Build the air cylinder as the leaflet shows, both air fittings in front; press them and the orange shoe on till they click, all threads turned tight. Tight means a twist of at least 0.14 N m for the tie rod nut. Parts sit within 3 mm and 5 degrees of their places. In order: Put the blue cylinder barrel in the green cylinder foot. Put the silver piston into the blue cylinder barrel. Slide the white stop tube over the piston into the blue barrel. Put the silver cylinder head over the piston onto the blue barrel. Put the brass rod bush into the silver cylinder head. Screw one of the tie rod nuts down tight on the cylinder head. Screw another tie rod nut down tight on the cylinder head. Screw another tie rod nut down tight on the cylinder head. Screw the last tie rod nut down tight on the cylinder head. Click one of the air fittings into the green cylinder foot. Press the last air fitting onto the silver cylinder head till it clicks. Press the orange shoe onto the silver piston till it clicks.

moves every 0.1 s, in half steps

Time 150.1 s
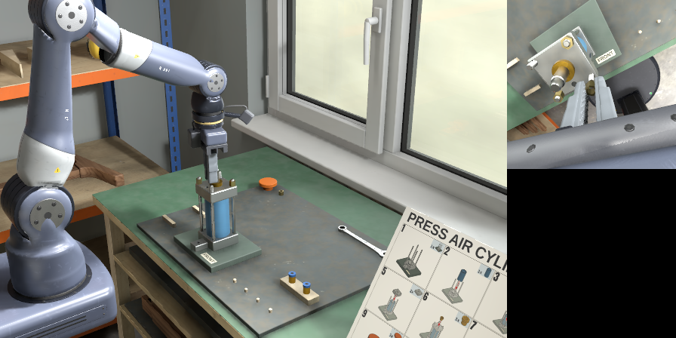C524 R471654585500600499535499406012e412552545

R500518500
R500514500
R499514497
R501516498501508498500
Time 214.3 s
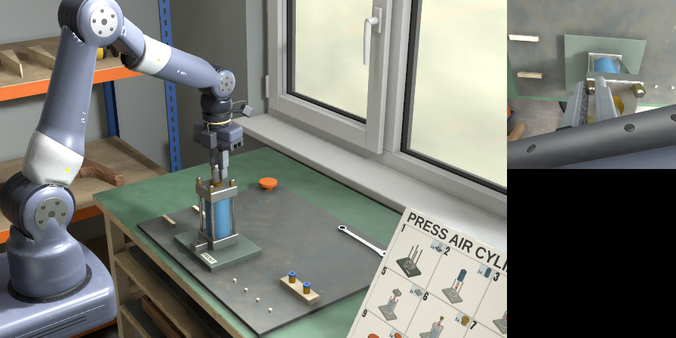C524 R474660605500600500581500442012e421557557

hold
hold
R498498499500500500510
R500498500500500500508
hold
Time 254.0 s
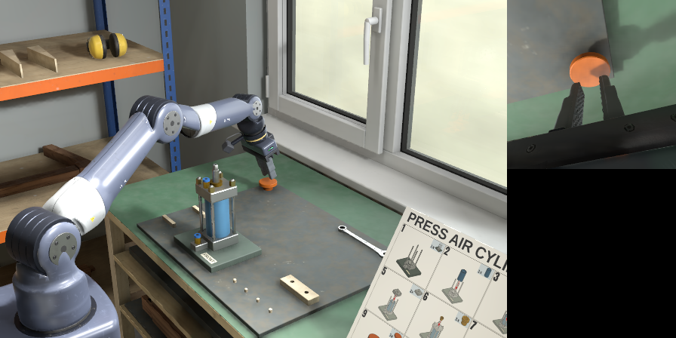C524 R506692677527594520441500581022e440621598

R500498496
hold
R501496496
hold
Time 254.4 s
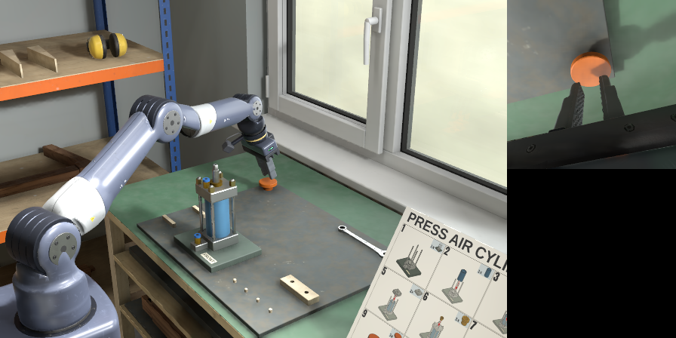C524 R506692677527594520441500581022e440621598

hold
hold
R499498497500500500540
R499498497500500500540
R499498497500500500540
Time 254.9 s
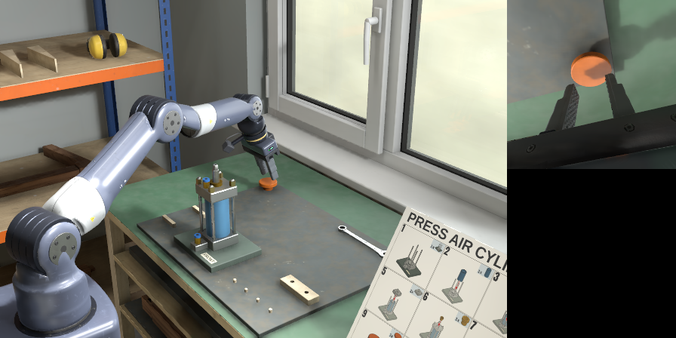C524 R506692677527594520441500581041e440621598

R501498498500500500537
hold
hold
hold
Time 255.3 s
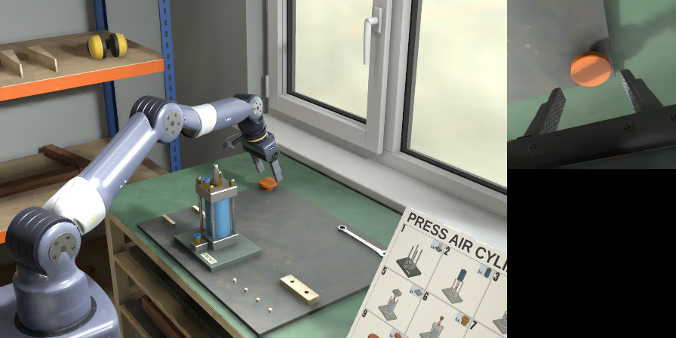C524 R506692677527594520441500581074e441621598

R499498497
R499504497
R496516499
R496524500
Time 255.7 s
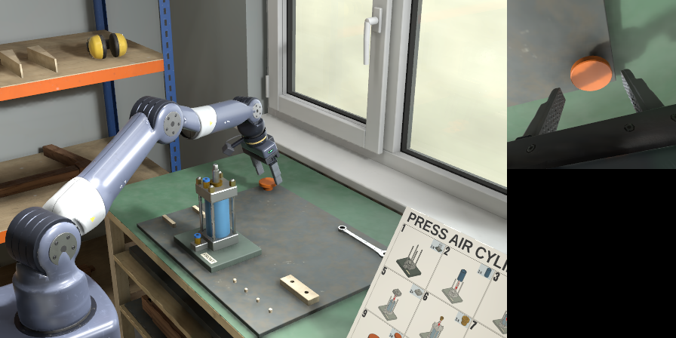C524 R506695677527594520441500581074e441622598

R497526501
R498520499
R499510497
hold
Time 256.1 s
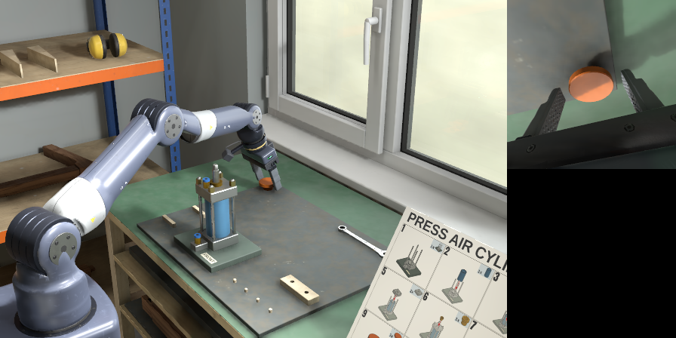C524 R505698677527594520441500581074e441623599

hold
hold
R499498497500500500460
R499498497500500500460
R499498497500500500460
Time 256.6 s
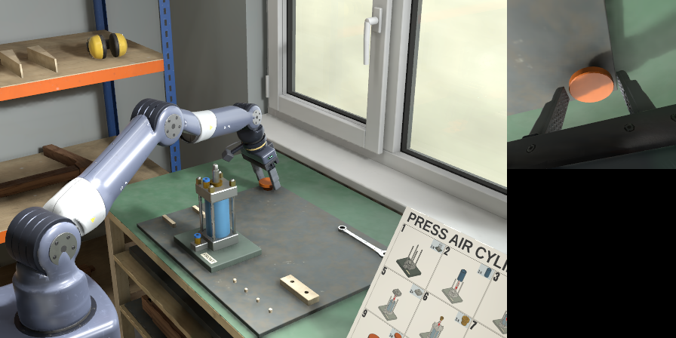C524 R505699677527594520441500581058e441623599

R501496498500500500460
R501496498500500500460
R499498497500500500490
R499486497501500498490
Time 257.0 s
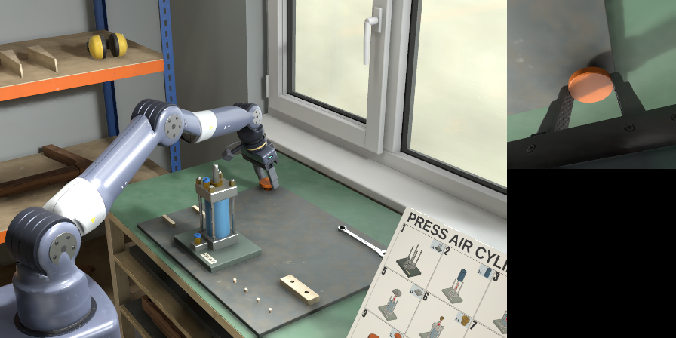C524 R505698677527594520441500581050e441624599

R499466497501500498490
R497442490
R492420477
R484414457
